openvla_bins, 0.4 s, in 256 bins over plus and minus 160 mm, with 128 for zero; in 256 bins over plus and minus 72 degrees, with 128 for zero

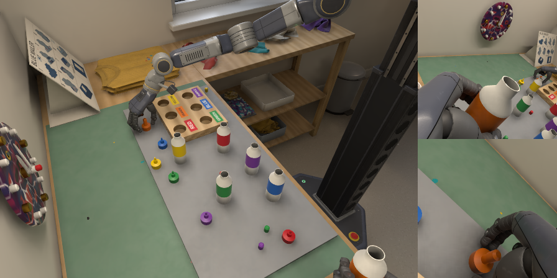R -235 -52 1046, 2 70 71, -80 43 -41, 42, tips 15 19 124, 23 75 126, 6 75 125, -10 40 66, -21 39 60. L 236 207 452, -10 -26 96, 99 -9 8, 19, tips 15 -29 124, 23 -62 125, 5 -63 125, -10 -43 56, -22 -42 51. Base. Camera 731, -1 -70 -71

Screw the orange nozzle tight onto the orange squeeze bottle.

128 129 128 128 128 128 111 128 128 128 128 128 128 128 128 128 128 128 128 128 128 128 128 128 128 128 128 128 9 128 128 128 128 128 128 128 128 128 128 128 128 128 128 128 128 128 128
